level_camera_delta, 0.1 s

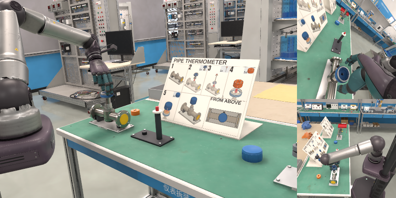R -205 250 1156, 0 100 0, 44 0 -90, 73, tips 15 3 124, 24 91 126, 6 91 126, -10 42 62, -22 40 57. Base. Camera 1214, -2 26 97, 100 8 0

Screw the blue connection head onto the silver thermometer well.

R499500500499425500499t500500500i500499500m500500500r500500502l500500501 B500500500
